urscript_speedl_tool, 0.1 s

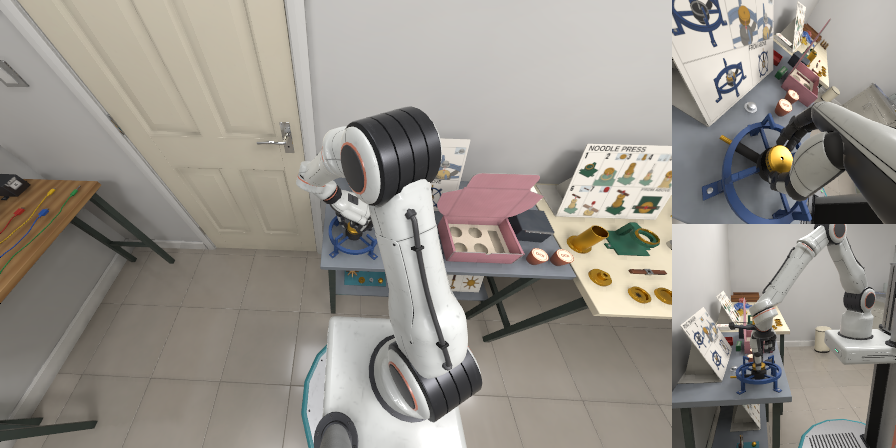R 72 735 522, 1 100 0, 100 -1 -5, 49, tips 21 31 176, 34 100 178, 9 102 178, -14 61 79, -31 59 72. Base. Camera 829, 0 81 58, 100 0 0

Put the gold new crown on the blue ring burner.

speedl(in_tool([-0.001, 0.000, 0.020, 0.00, 0.00, 0.00]), a=5)
rq_move(191)
set_thumb([0.000, 0.000, 0.000])
set_index([0.000, 0.000, 0.000])
set_middle([0.000, 0.000, 0.000])
set_ring([0.000, 0.000, 0.000])
set_little([0.000, 0.000, 0.000])
set_base([0.000, 0.000, 0.00])
